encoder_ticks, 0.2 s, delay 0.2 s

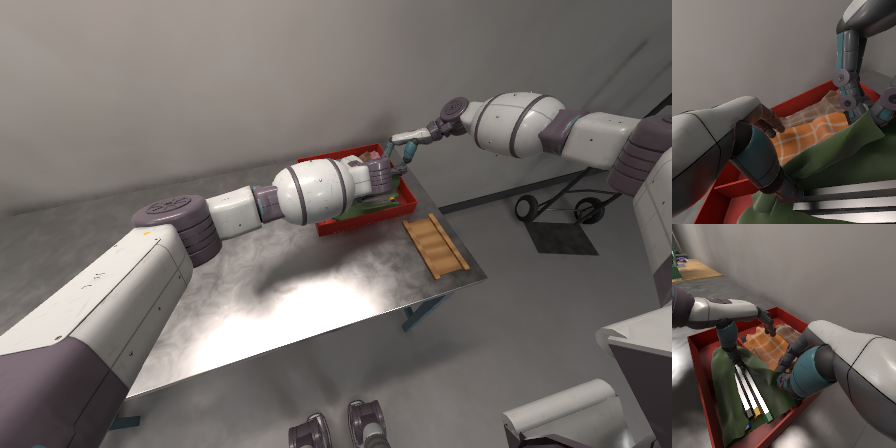R joints 91 57 -94 69 139 -55 -42, 739 -367 95, -32 40 -86, 78 63 0, 0, tips 22 54 151, 32 70 154, 6 67 153. L joints 81 3 -90 82 13 -87 100, 745 -222 59, 24 -1 -97, -94 -25 -23, 100, tips 21 2 154, 30 -118 155, 6 -118 155. Torso joints 512. Base. Head -14 54. Camera 164 -18 673, 56 -14 -81, -25 -97 0
3087,2700,975,2832,3629,1427,1574,0,22,54,151,32,70,154,6,67,153,2975,2079,1020,2979,2195,1053,3186,100,21,2,154,30,-118,155,6,-118,155,512,0,0,2048,1885,2668

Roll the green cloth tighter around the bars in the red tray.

3087,2700,975,2832,3629,1426,1574,0,25,77,140,29,49,145,7,59,149,2975,2070,1021,2965,2195,1058,3183,100,21,2,154,30,-118,155,6,-119,155,512,0,0,2048,1886,2668
